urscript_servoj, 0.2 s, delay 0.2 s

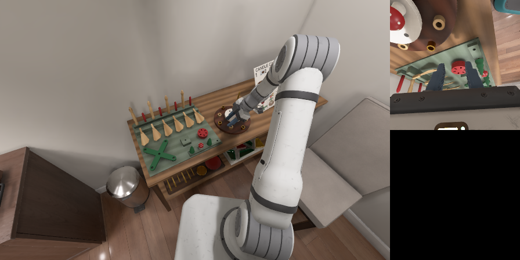R joints 8 42 103 38 51 42, 581 39 124, -7 49 -87, -98 -20 -4, 37. Torso joints 532. Camera -2 159 776, 61 7 -79, 12 -99 0
servoj([0.1316, 0.7262, 1.7937, 0.6676, 0.8915, 0.7321])
rq_move(169)
set_torso([0.532])

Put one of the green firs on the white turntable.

servoj([-0.0524, 0.7415, 1.7837, 0.4063, 0.9883, 0.4942])
